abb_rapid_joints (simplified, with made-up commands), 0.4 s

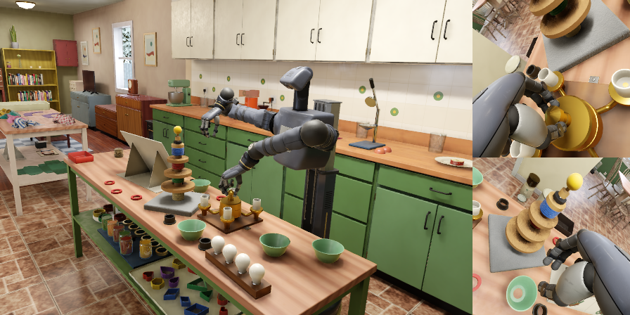R joints 101 66 -70 132 -96 88 -125, 429 -210 321, 0 0 -100, 98 21 0, 25, tips 15 27 125, 24 66 125, 6 67 125, -10 41 66, -22 39 59. L joints 111 46 -124 130 51 -47 70, 452 112 127, 0 1 -100, -86 51 0, 21, tips 19 -28 124, 23 -66 125, 5 -63 124, -10 -40 58, -21 -40 52. Torso joints 631. Base. Camera 1037 1418 663, -41 -88 -26, -91 41 3
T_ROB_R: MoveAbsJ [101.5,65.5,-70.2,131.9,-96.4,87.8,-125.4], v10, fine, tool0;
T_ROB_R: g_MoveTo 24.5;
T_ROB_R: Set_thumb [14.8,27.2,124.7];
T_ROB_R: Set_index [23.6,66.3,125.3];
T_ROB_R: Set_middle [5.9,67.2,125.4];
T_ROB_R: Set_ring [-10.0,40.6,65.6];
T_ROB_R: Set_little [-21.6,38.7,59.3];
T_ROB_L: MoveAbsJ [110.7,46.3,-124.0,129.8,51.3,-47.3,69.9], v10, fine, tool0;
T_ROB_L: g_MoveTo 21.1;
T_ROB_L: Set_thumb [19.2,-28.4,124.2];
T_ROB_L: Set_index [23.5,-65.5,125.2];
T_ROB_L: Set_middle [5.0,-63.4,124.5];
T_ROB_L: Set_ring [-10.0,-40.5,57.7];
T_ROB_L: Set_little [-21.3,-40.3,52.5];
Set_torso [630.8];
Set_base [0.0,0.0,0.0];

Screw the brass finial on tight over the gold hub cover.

T_ROB_R: MoveAbsJ [101.4,65.4,-70.2,132.0,-96.5,87.8,-125.3], v10, fine, tool0;
T_ROB_R: g_MoveTo 24.4;
T_ROB_R: Set_thumb [14.9,27.5,124.8];
T_ROB_R: Set_index [23.5,66.4,125.3];
T_ROB_R: Set_ring [-10.0,40.5,65.3];
T_ROB_R: Set_little [-21.3,38.7,59.4];
T_ROB_L: MoveAbsJ [111.2,48.3,-125.0,127.6,58.4,-39.3,53.6], v30, fine, tool0;
T_ROB_L: g_MoveTo 24.3;
T_ROB_L: Set_thumb [19.2,-25.9,124.2];
T_ROB_L: Set_index [23.3,-67.4,125.5];
T_ROB_L: Set_middle [5.3,-66.0,124.4];
T_ROB_L: Set_ring [-10.0,-40.5,58.7];
T_ROB_L: Set_little [-20.7,-40.2,53.1];
Set_torso [631.8];
Set_base [-0.1,0.0,0.0];
